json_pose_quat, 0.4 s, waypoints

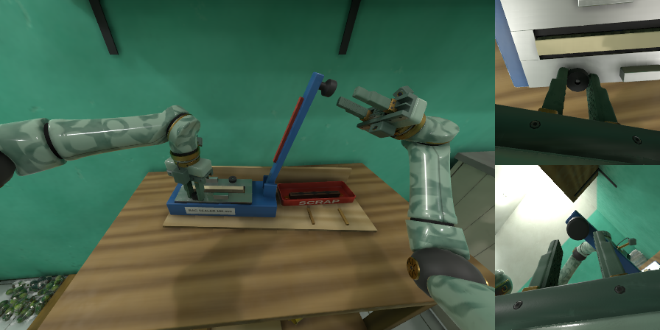R 579 -216 352, 9 93 37, 82 14 -55, 40. L 547 161 88, 0 0 -100, -30 -95 0, 25. Base. Head 1 34. Camera 196 2 434, 83 2 -56, 2 -100 0
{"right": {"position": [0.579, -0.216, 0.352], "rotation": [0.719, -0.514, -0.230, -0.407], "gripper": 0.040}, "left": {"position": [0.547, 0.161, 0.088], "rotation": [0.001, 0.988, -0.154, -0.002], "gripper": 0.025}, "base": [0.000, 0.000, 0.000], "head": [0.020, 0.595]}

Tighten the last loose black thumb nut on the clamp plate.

{"right": {"rotation": [0.718, -0.515, -0.230, -0.409]}, "left": {"position": [0.549, 0.160, 0.088], "rotation": [0.006, 0.831, -0.557, -0.001], "gripper": 0.000}, "base": [0.000, 0.000, -0.001]}
